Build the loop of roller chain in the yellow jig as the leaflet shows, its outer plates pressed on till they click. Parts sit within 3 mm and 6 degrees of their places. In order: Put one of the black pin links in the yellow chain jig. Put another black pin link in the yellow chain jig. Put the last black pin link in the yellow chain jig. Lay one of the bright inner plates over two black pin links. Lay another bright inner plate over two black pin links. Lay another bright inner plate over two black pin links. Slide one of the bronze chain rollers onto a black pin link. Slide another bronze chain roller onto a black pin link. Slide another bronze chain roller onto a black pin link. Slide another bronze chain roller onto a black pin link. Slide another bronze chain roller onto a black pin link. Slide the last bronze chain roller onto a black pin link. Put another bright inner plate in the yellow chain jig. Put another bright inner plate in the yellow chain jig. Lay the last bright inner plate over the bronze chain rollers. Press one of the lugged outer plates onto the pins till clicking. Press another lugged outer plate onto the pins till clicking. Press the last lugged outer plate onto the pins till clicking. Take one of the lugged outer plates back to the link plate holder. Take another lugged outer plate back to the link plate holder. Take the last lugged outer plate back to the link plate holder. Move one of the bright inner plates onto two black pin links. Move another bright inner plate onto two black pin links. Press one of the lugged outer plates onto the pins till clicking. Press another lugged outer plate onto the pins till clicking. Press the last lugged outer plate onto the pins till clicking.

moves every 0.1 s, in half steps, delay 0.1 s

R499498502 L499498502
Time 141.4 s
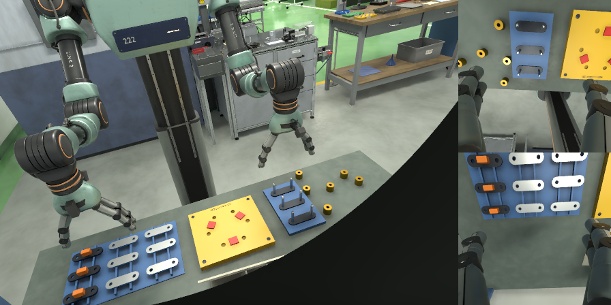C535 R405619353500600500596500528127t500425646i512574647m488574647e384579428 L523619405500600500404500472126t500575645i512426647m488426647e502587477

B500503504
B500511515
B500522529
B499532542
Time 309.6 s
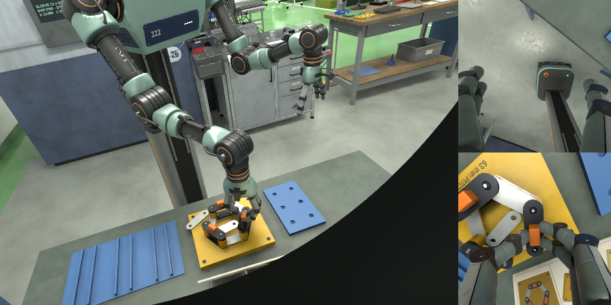C535 R488651383499600500597501477009t500487645i512513646m488512646e429581436 L559619480500600500431500427126t500575645i512426647m488426647e505587532

R499510502
hold
Ri500491497m500488496
R499500502500500500500
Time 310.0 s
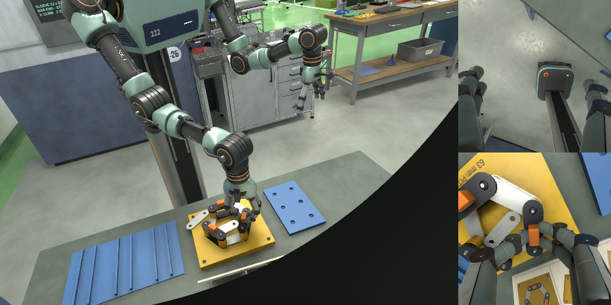C535 R488652383500600500597500477009t500486645i512512646m488512646e430581436 L559619480500600500431500427126t500575645i512426647m488426647e505587532

R497494501
R499492502
hold
hold
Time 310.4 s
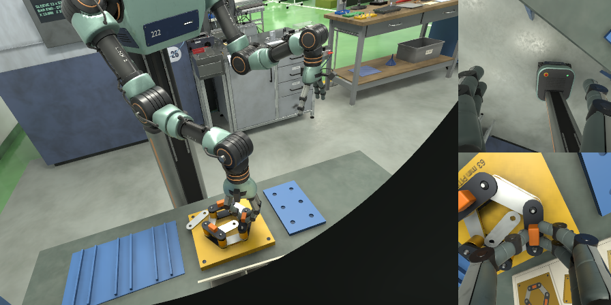C535 R488652383500600500597500477009t500486645i512512646m488512646e429581436 L560619479500600500431500427126t500575645i512426647m488426647e505587531

Rt500511495i500493497m500491496
R499490502t500504499i500497499m500497499
R499474502t500499500i500501500m500501500
R497456501t500498500i500502500m500502500
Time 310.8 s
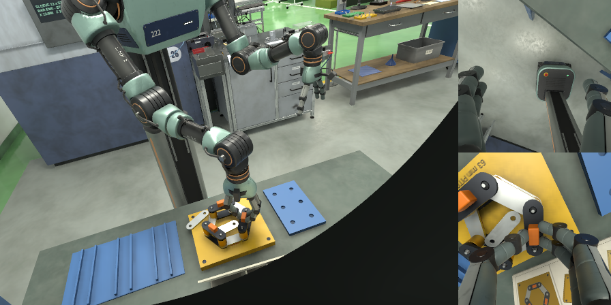C535 R488651383500600500597500477011t500485646i512513646m488512647e429581436 L559619480500600500431500427126t500575645i512426647m488426647e505587532

R491438503t500497500i500504500m500503500
R483430508t500491500i500510500m500510500
R476432508t500483500i500517500m500518500
R470444506t500480500i500521500m500522500
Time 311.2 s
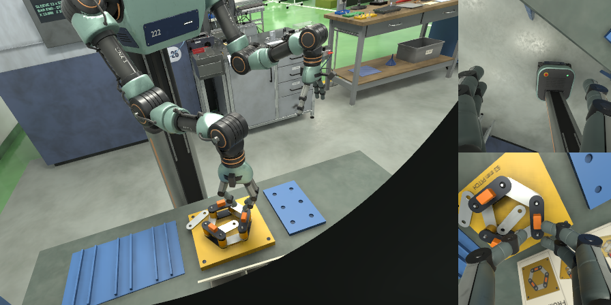C535 R486637383500600499597500477022t500479646i512518646m488518647e427583438 L559619480500600500431500427126t500575645i512426647m488426647e505587532

R474462507t500484500i500517500
R482476505m500510500
R489488505
Rm500502500
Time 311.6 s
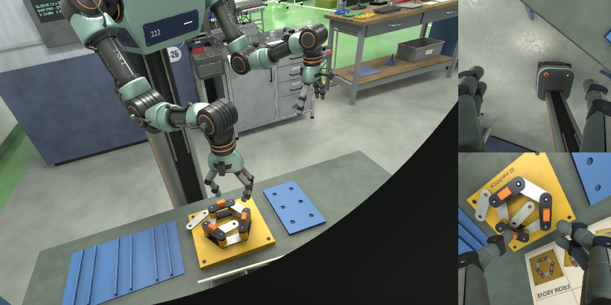C535 R481630384500600499597500477058t500462646i512537646m488536647e424585439 L559619480500600500431500427126t500575645i512426647m488426647e505587531

hold
hold
R506514499t500504500i500496500m500496500
R512534496t500512500i500488500m500488500
R521554494t500512500m500488500
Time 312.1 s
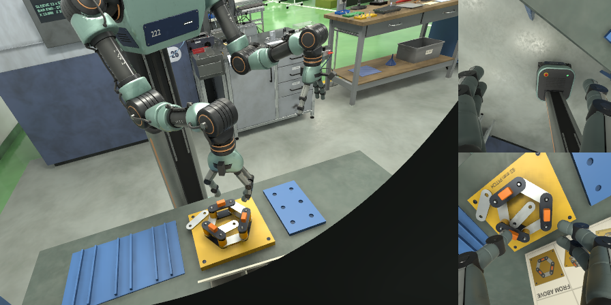C535 R482631384500600500597500477059t500461646i512537646m488537647e424584439 L559619480500600500431500427126t500575645i512426647m488426647e505587531

R528566494t500511500i500489500m500489500
R522564496501502498500t500505499i500497500m500496499
R511558498t500503500i500498500m500497500
R503544499t500504499i500498500m500497500
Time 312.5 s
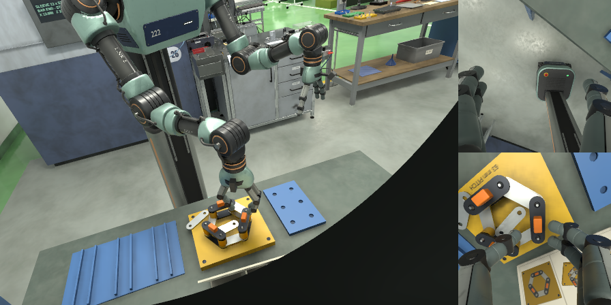C535 R487643383499600500597501477035t500474646i512526646m488525647e428582437 L559619480500600500431500427126t500575645i512426647m488426647e505587531

R499530502498500499500t500509498i500493499m500493499
Rt500502500i500499500m500499500
R499500502t500498500i500499500
Rt500496501
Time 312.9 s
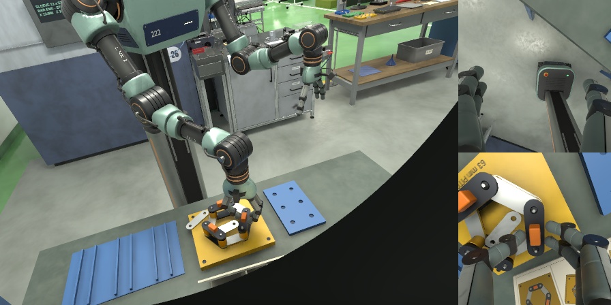C535 R488652383500600500597500476024t500480644i512522646m488520646e429581436 L559619480500600500431500427126t500575645i512426647m488426647e505587532

Rt500497501
Rt500503500i500497500m500496500
Rt500504500i500496500
Rt500505500m500495500
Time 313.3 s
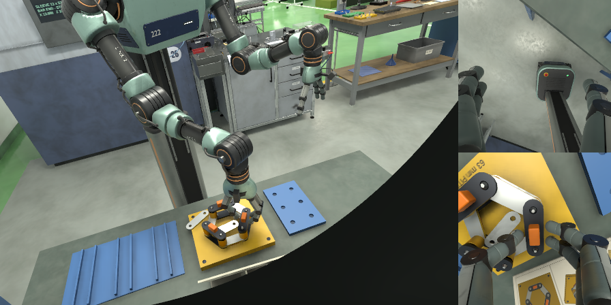C535 R488652383500600500597500476027t500478645i512521646m488521646e429581436 L559619480500600500431500427126t500575645i512426647m488426647e505587532

Rt500504500i500496500m500495500
Rt500504500i500496500m500495500
Rt500505500i500496500m500495500
Ri500496500m500495500
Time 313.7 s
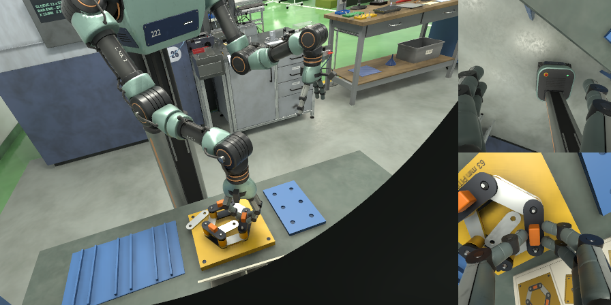C535 R488652383500600500597500476017t500483645i512517646m488515646e429581436 L559619480500600500431500427126t500575645i512426647m488426647e505587532

Rt500504500i500496500m500499500
Rt500499500i500496501m500500499
Rt500505498i500497499m500495498
Rt500515493i500490495m500487495
Rt500524488i500482491m500480492
Rt500526485i500480490m500478490
Rt500526486
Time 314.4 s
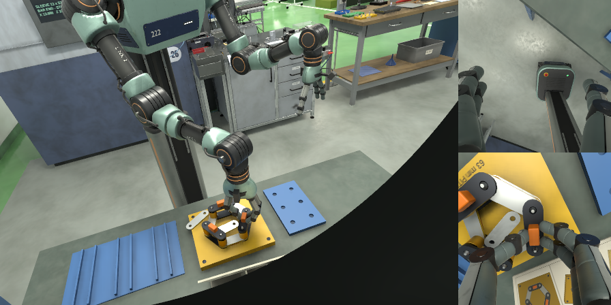C535 R488652383500600500597500476011t500486645i512514647m488514646e429581436 L560619480500600500431500427126t500575645i512426647m488426647e505587532

R496496502t500525486
R496494502m500477490
R497492501i500479490
hold
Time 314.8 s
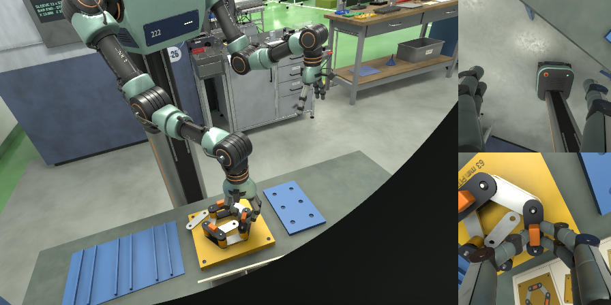C535 R488652383501600500597499476011t500487645i512514647m488514647e429582436 L560619480500600500431500427126t500575645i512426647m488426647e505587532

R497490501
hold
hold
hold
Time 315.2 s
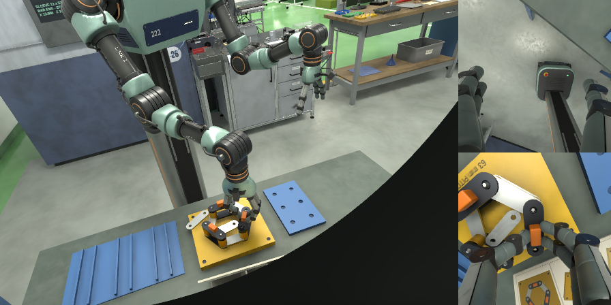C535 R488651383500600500597500476010t500488644i512515647m488514647e429582436 L559619480500600500431500427126t500575645i512426647m488426647e505587532

hold
R499488502
R496476502
R485464497500502500500
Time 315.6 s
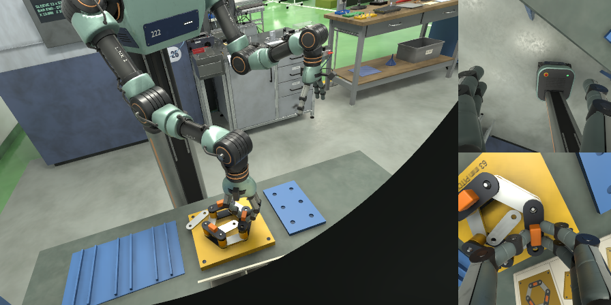C535 R488649383500600500597500476010t500488644i512515647m488515647e429581436 L560619480500600500431500427126t500575645i512426647m488426647e505587531

R468456491500508500500
R434468476500526500500
R403486462500546500500
R387498456500556500500
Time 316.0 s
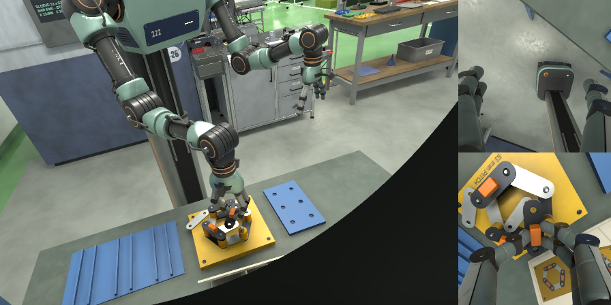C535 R478643379500600500593500462010t500488644i512515647m488515647e422584435 L560619480500600500431500427126t500575645i512426647m488426647e505587532

R385500453500560500500
R382506453500562500500
R387512456500560500500
R389524458500560500500
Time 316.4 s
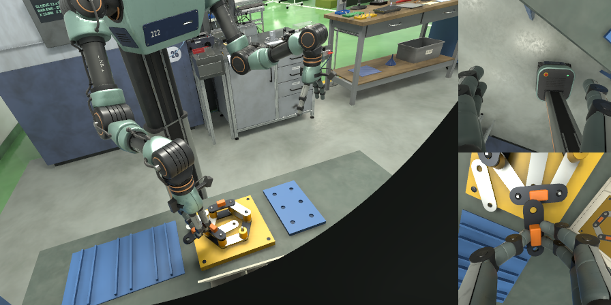C535 R455643369500600500571500429010t500488644i512515647m488515647e401586428 L559619480500600500431500427126t500575645i512426647m488426647e505587532

R393534458500558500500
R411544465500548500500
R431552474500534500500
R460554488500518500500
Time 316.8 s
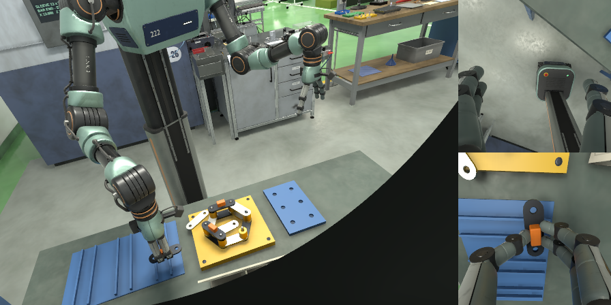C535 R431653359500600500532500405010t500488644i512515647m488515647e384582423 L559619480500600500431500427126t500575645i512426647m488426647e505587531

R485546497
R501532503
R501520503
hold
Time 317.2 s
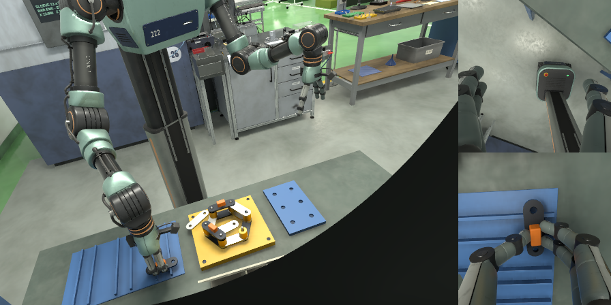C535 R428662358500600500528500404010t500488644i512515647m488515647e385582422 L559619479500600500431500427126t500575645i512426647m488426647e505587531

hold
hold
hold
R501502503t500523487i500480490m500478489
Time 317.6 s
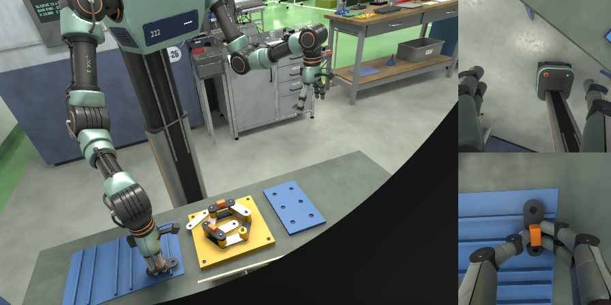C535 R428663358500600500528500404010t500488644i512515647m488514647e386582422 L559619480500600500431500427126t500575645i512426647m488426647e505587531

Rt500516492i500486493m500485493
Rt500501498i500498497m500498497
Rt500489501i500507499m500507499
R499500502t500487502i500509500m500509500
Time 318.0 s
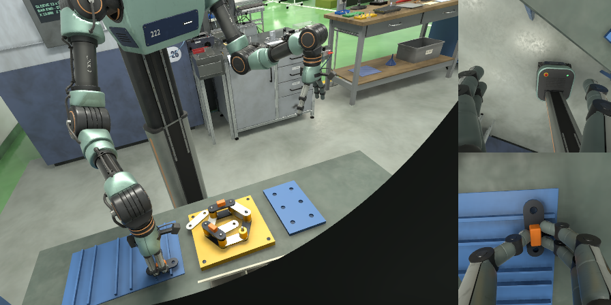C535 R428663358500600500528500404011t500487644i512515646m488515646e386582422 L559619480500600500431500427126t500575645i512426647m488426647e505587531

Rt500487502i500509501m500509501
Rt500495501i500505501m500505501
Ri500501500m500501500
R499494504t500501500
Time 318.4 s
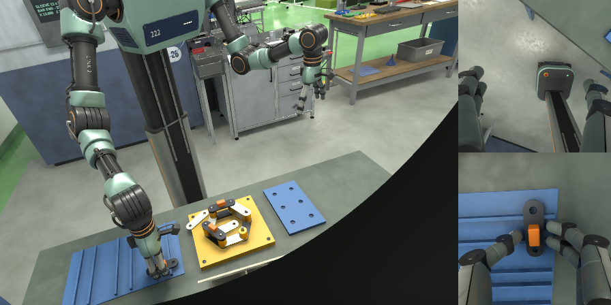C535 R428663358500600500528500404032t500475645i512524646m488523647e386582422 L559619479500600500431500427126t500575645i512426647m488426647e505587531

R499482502t500501500
R502466504500502500500
R523456513500510500500
R544454524500524500500
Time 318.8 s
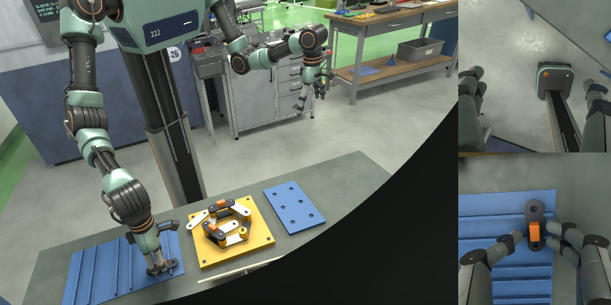C535 R429658359500600500526500404031t500476645i512523646m488523646e384582422 L559619479500600500431500427126t500575645i512426647m488426647e505587531

R560460533500544500500
R566468534500558500500
R571472535500566500500
R571472535500570500500
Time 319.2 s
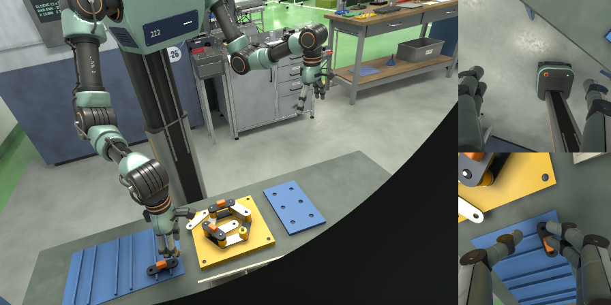C535 R442650365500600500491500400031t500476645i512523646m488523646e389584425 L559619480500600500431500427126t500575645i512426647m488426647e505587531

R568474535500568500500
R569474536500568500500
R562480534500560500500
R553484528500546500500
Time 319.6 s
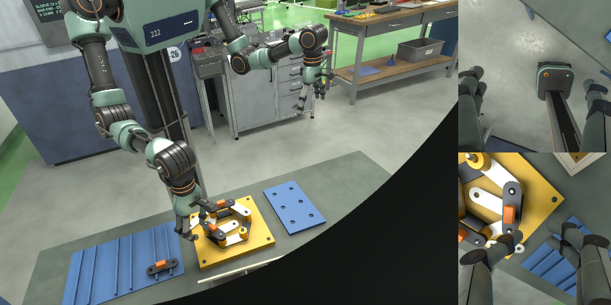C535 R457645372500600500444500417031t500476645i512523646m488523646e401586430 L559619480500600500431500427126t500575645i512426647m488426647e505587531

R539492521500526500500
R524498514
R510500507
hold
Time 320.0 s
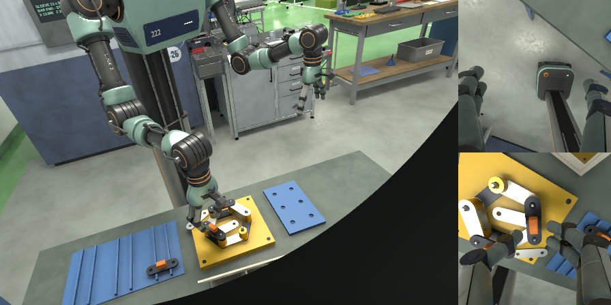C535 R465644376500600500431500428031t500476645i512523646m488523646e409587433 L560619480500600500431500427126t500575645i512426647m488426647e505587531

hold
R498516503
R499532502
R499534502
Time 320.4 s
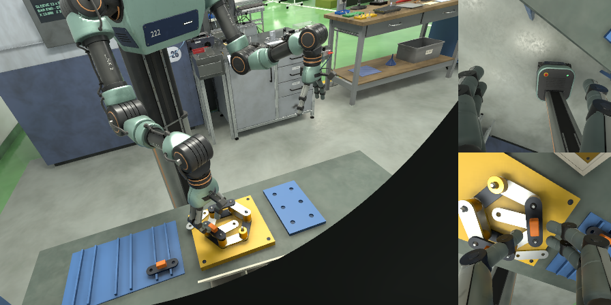C535 R465647376500600500431500428031t500476645i512523646m488523646e409587433 L559619480500600500431500427126t500575645i512426647m488426647e505587531

R499526502
R497514501
hold
hold
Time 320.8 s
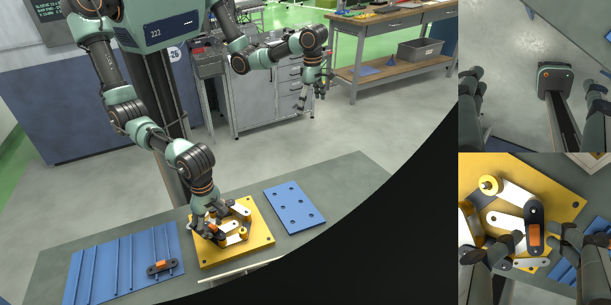C535 R465652376500600500431500428031t500476645i512523646m488523646e410587434 L559619480500600500431500427126t500575645i512426647m488426647e505587531

R499498502
Rt500504500i500497500m500496500
Rt500505500i500496500m500495500
Rt500505500
Rt500505500i500496500m500495500
Rt500505500i500496500m500495500
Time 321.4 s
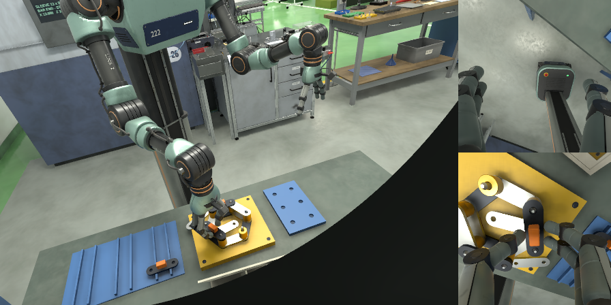C535 R465652376500600500431500428023t500480645i512520646m488519646e410587434 L559619480500600500431500427126t500575645i512426647m488426647e505587531

Rt500505500i500496500m500495500
Rt500505500i500496500m500495500
Rt500503500i500496500m500495500
Rt500499500i500496501m500500499
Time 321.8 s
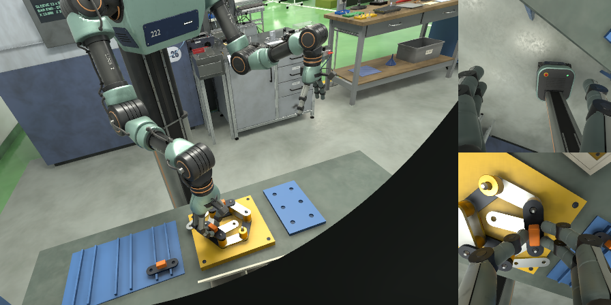C535 R465652376500600500431500428014t500485646i512516646m488515647e410587434 L559619480500600500431500427126t500575645i512426647m488426647e505587531

Rt500499499i500496500m500500499
Rt500511496i500494498m500491497
Rt500522490i500486493m500484494
Rt500529485i500480490m500478490
R498496503m500477490
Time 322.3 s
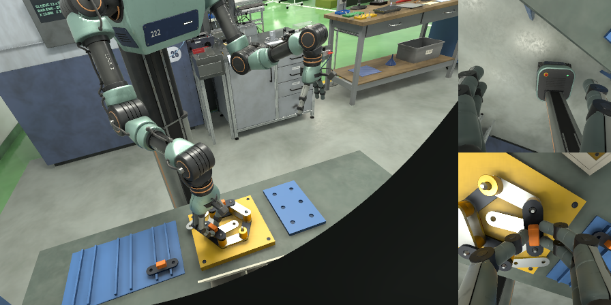C535 R465652376500600500431500428011t500486645i512514647m488514647e410587434 L559619480500600500431500427126t500575645i512426647m488426647e505587531

Rt500526485m500477489
R501492503i500479489m500476489
R501490503t500525486
hold
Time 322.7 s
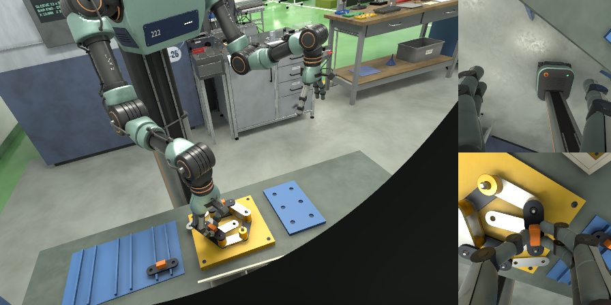C535 R465652376499600500431499428010t500488645i512515647m488515647e410587434 L559619479500600500431500427126t500575645i512426647m488426647e505587531

hold
hold
R497498501
R497496501
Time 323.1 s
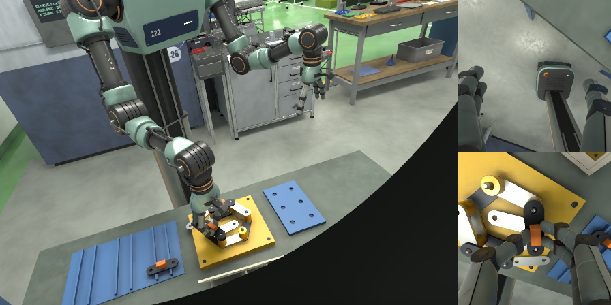C535 R465651376500600500431500428010t500488644i512515647m488515647e410587434 L559619480500600500431500427126t500575645i512426647m488426647e505587532

R499488502
R496478502
R484464502500498500500
R468456501500490500500
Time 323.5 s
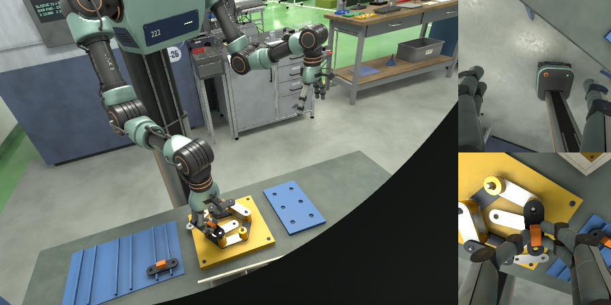C535 R465648376500600500431500428010t500488644i512515647m488515647e410587434 L559619480500600500431500427126t500575645i512426647m488426647e505587531

R442470497500464500500
R414492496500440500500
R402508495500428500500
R402518495500424500500
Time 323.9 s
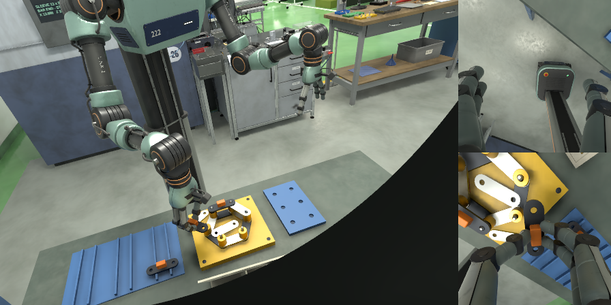C535 R450643375500600500458500409010t500488644i512515647m488515647e397588433 L559619480500600500431500427126t500575645i512426647m488426647e505587531

R406526497500424500500
R411530496502428501500
R420542497502438501500
R436552499500454500500
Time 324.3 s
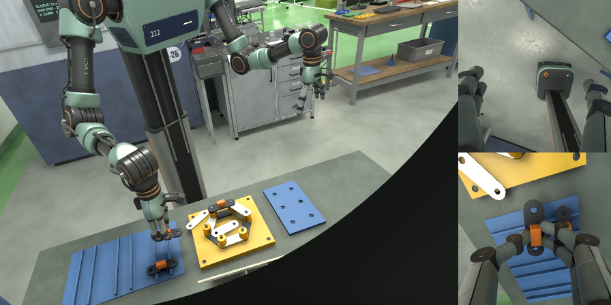C535 R430650374500600500512500401010t500488644i512515647m488515647e377584431 L559619480500600500431500427126t500575645i512426647m488426647e505587531

R464550500500476500500
R484544502
R498530503
R501520503
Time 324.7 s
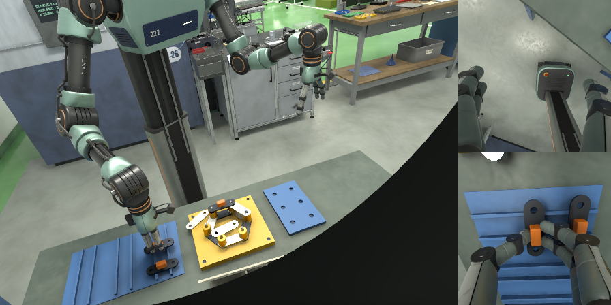C535 R423661374500600501528501404010t500488644i512515647m488515647e372583432 L559619479500600500431500427126t500575645i512426647m488426647e505587531

R501508503
hold
hold
hold
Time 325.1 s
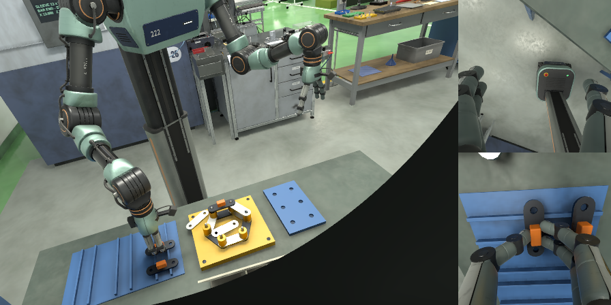C535 R423663374500600500528500404010t500488644i512515647m488515647e374584433 L559619480500600500431500427126t500575645i512426647m488426647e505587531

R499498502
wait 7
Rt500525486i500479490m500477489
Rt500521489i500482492m500480491
Rt500507496i500493496m500492496
Rt500492501i500504499m500504499
